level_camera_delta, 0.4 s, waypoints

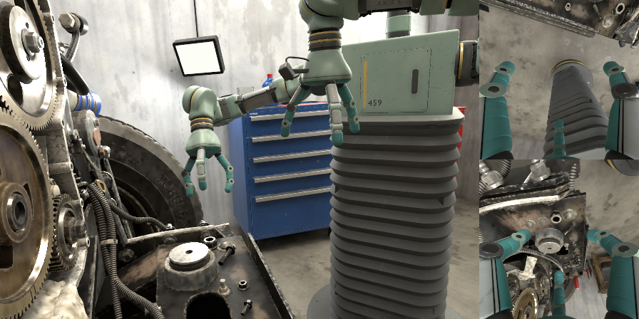R -97 231 732, 5 89 -45, 85 -28 -45, 97, tips 0 -58 147, 49 28 147, -49 28 147. L 161 86 589, 0 100 0, -86 0 52, 142, tips 0 82 147, 71 -41 147, -71 -41 147. Camera 377, -1 22 98, 100 6 0

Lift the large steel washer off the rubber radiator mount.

R469557353553500506501t500500500i501500500m499500500 L500500500500500500500
